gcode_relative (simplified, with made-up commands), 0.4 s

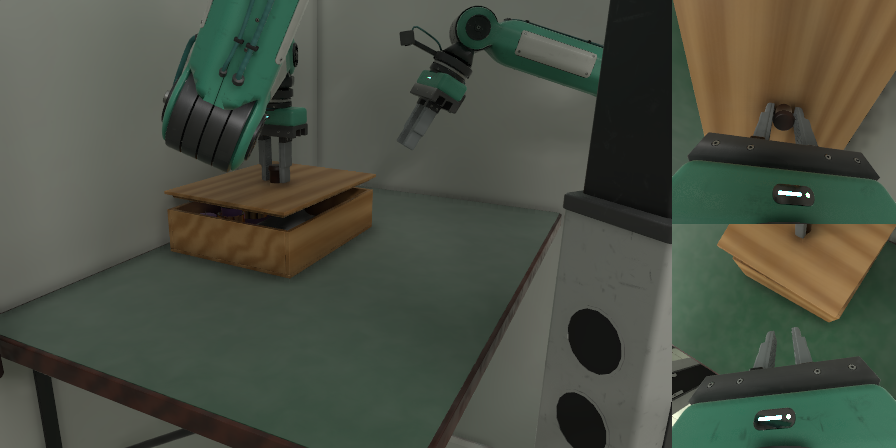R 379 -3 197, 13 49 -86, 97 -24 1, 24. L 504 195 128, 0 -1 -100, 82 57 -1, 29. Base. Camera -481 544 371, 86 -41 -31, -43 -90 1

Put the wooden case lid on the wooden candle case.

T2 G91 G1 X13.7 Y-7.1 Z-3.1 A0.0 B0.3 C1.3 S0.0
